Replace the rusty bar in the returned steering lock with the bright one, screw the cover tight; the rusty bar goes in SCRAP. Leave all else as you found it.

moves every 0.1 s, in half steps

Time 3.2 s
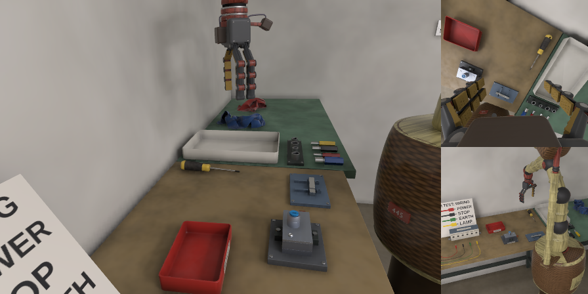C521 R509532428500600500474500597132e601416412

R502496499500500500460
R499500503500502500460
R492508510500504500460
R480524521500510500500
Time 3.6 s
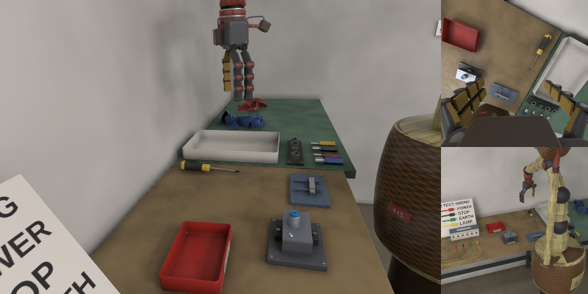C521 R507534429500600500476500597132e600416412

R468538533500514500500
R457550544501518502460
R447558552501522502460
R443564557501526502460
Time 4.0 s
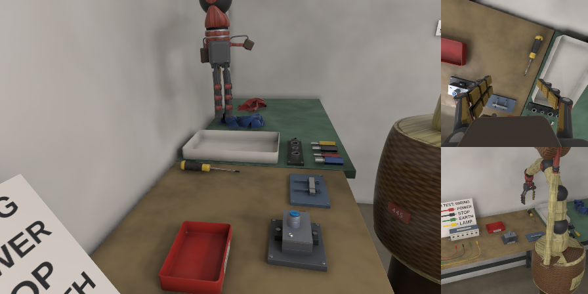C521 R497545439501600499491501600102e588424417

R442566560501526502460
R441566558501526502460
R441566558501526502466
R444566554502524503500
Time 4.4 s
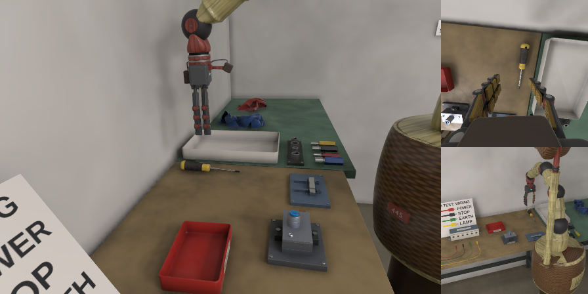C521 R484560452501600499510501599065e573438425

R451566550502522503500
R461566540502518503500
R471566529502512503500
R484560516502508503500
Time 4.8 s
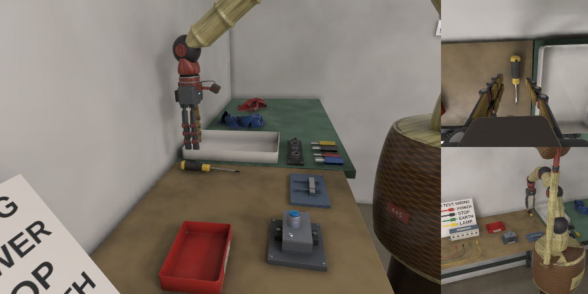C521 R475575460501600499522500598054e563452431

R494552506
R502540499
R503528498
R502512499
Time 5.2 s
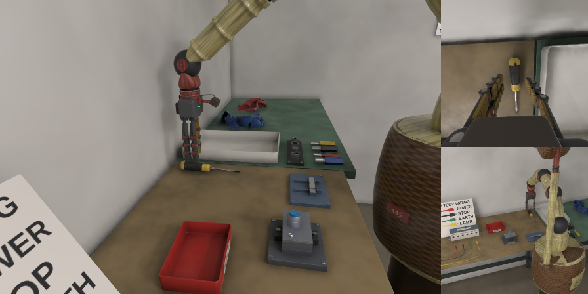C521 R475584460500600500523500597054e560458432

R502500499500500500500
hold
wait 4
R504494500
R506492499
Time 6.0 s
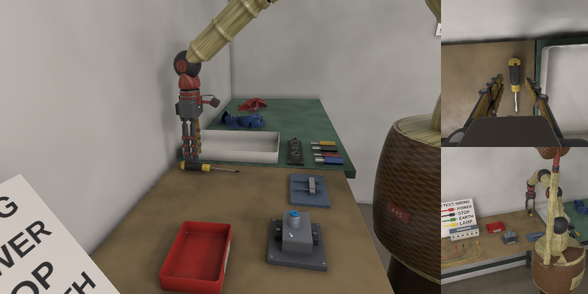C521 R475584460500600500523500597054e559458433

hold
hold
hold
R500506500
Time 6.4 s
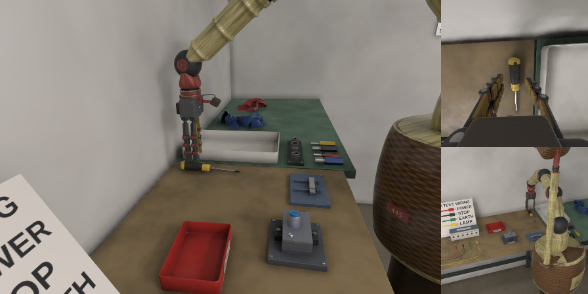C521 R475583460500600500523500597054e560458432

R498518501500498500490
R498532501
R498538501
R500536500501500502500
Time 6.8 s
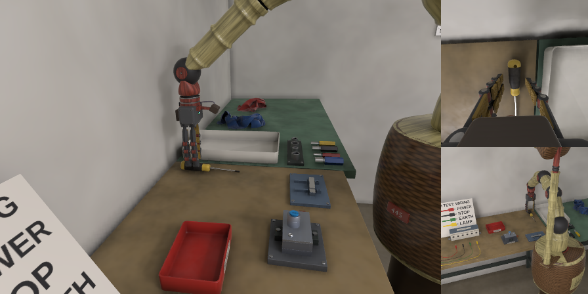C521 R474589460501600500522500598054e557462433

R502526499
R503514498
R503506498
hold
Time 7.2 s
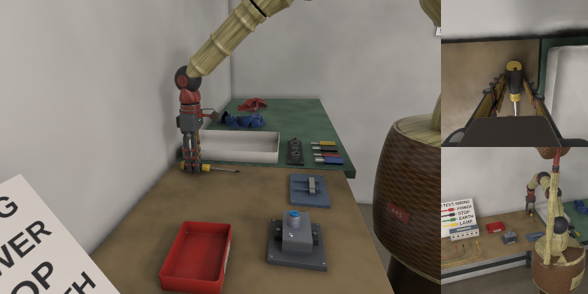C521 R474595460500600500522500598044e556465434

hold
R502496499500500500460
R503496498500500500460
R503496498500500500460
hold
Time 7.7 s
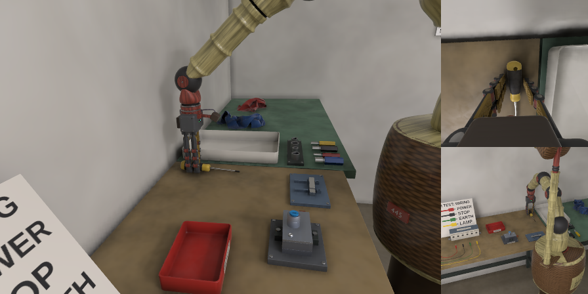C521 R474595460500600500522500598044e556465434

hold
R502496499500500500461
hold
hold
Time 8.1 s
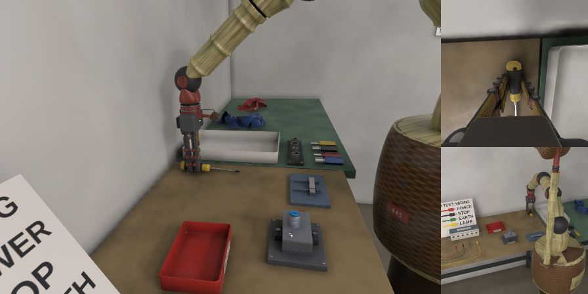C521 R474595460500600500522500598032e556465434

hold
hold
hold
hold
R502484499
